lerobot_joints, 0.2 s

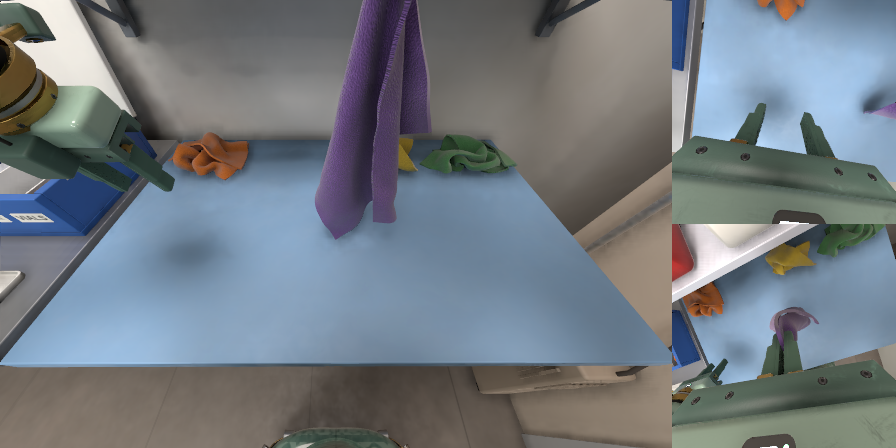R joints 158 16 -85 82 -114 132 -148, 495 -45 1182, 38 1 -92, -15 -99 -7, 3. L joints 136 64 -86 130 138 -117 105, 474 257 976, 35 -1 -94, -1 -100 1, 50. Torso joints 142. Base. Head 0 50. Camera 240 0 1166, 64 0 -77, 0 -100 0
{"right_j1.pos": 157.9, "right_j2.pos": 15.6, "right_j3.pos": -84.8, "right_j4.pos": 81.8, "right_j5.pos": -114.2, "right_j6.pos": 131.7, "right_j7.pos": -148.0, "right_grip.pos": 3, "left_j1.pos": 136.4, "left_j2.pos": 64.3, "left_j3.pos": -86.4, "left_j4.pos": 130.2, "left_j5.pos": 138.0, "left_j6.pos": -116.7, "left_j7.pos": 105.2, "left_grip.pos": 45, "t1.pos": 141.9, "forward.pos": 0.0, "left.pos": 0.0, "turn_left.pos": 0.0, "pan.pos": 0.0, "tilt.pos": 50.0}

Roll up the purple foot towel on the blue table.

{"right_j1.pos": 157.9, "right_j2.pos": 15.5, "right_j3.pos": -84.8, "right_j4.pos": 81.8, "right_j5.pos": -114.2, "right_j6.pos": 131.7, "right_j7.pos": -147.9, "right_grip.pos": 1, "left_j1.pos": 136.4, "left_j2.pos": 64.3, "left_j3.pos": -86.4, "left_j4.pos": 130.2, "left_j5.pos": 137.9, "left_j6.pos": -116.7, "left_j7.pos": 105.2, "left_grip.pos": 45, "t1.pos": 141.9, "forward.pos": -0.1, "left.pos": 0.0, "turn_left.pos": 0.0, "pan.pos": 0.0, "tilt.pos": 50.0}
